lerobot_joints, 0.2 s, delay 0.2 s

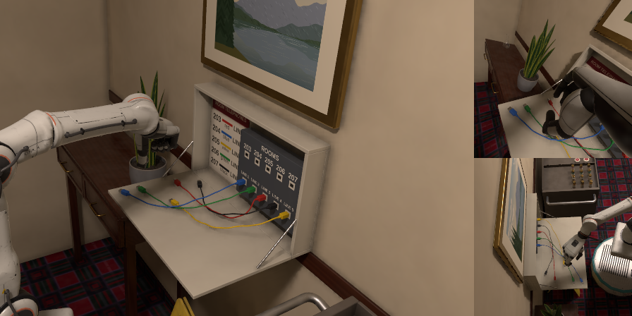R joints -41 -4 102 20 47 -45, 424 466 162, -2 25 -97, 50 84 20, 23, tips 24 36 155, 24 98 156, 8 62 105, -14 57 94, -30 55 85. Torso joints 433. Base. Camera 298 -845 821, 27 86 -44, 96 -26 7
{"j1.pos": -41.0, "j2.pos": -4.2, "j3.pos": 102.1, "j4.pos": 19.5, "j5.pos": 47.3, "j6.pos": -45.1, "grip.pos": 17, "thumb_x.pos": 23.7, "thumb_y.pos": 35.7, "thumb_z.pos": 154.8, "index_x.pos": 23.6, "index_y.pos": 97.9, "index_z.pos": 156.4, "middle_x.pos": 8.3, "middle_y.pos": 62.1, "middle_z.pos": 105.1, "ring_x.pos": -13.9, "ring_y.pos": 56.6, "ring_z.pos": 94.1, "little_x.pos": -29.9, "little_y.pos": 55.3, "little_z.pos": 84.7, "t1.pos": 432.5, "forward.pos": 0.0, "left.pos": 0.0, "turn_left.pos": 0.0}

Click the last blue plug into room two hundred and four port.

{"j1.pos": -43.4, "j2.pos": -3.9, "j3.pos": 108.2, "j4.pos": 25.1, "j5.pos": 43.2, "j6.pos": -33.6, "grip.pos": 17, "thumb_x.pos": 24.2, "thumb_y.pos": 35.3, "thumb_z.pos": 154.7, "index_x.pos": 24.0, "index_y.pos": 97.9, "index_z.pos": 156.3, "middle_x.pos": 8.7, "middle_y.pos": 62.3, "middle_z.pos": 105.0, "ring_x.pos": -13.9, "ring_y.pos": 56.9, "ring_z.pos": 93.6, "little_x.pos": -30.3, "little_y.pos": 55.4, "little_z.pos": 84.3, "t1.pos": 432.5, "forward.pos": 0.1, "left.pos": 0.0, "turn_left.pos": 0.0}
